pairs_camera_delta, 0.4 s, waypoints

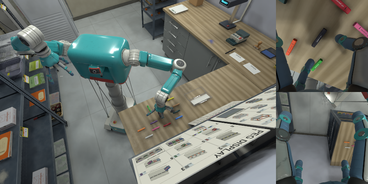R -417 -107 749, 8 55 83, 96 17 -21, 126, tips 0 -73 123, 72 0 123, 0 72 123, -72 0 123. L 161 151 1035, 8 56 83, 24 79 -56, 58, tips 0 40 123, 95 0 109, 0 -31 122, -95 0 110. Base. Camera 1027, -8 -56 -83

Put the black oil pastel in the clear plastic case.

R: position x=+0 y=+0 z=+0 | L: position x=+10 y=+3 z=+17 rotation rx=-0.7 ry=-5.5 rz=-8.0 grip=+10 thumb thumb_x=+0 thumb_y=+1 thumb_z=+0 index index_x=+1 index_y=+0 index_z=-1 middle middle_x=+0 middle_y=-10 middle_z=+2 ring ring_x=-2 ring_y=+0 ring_z=-2 | base forward=+0 left=+0 turn_left=+0.0
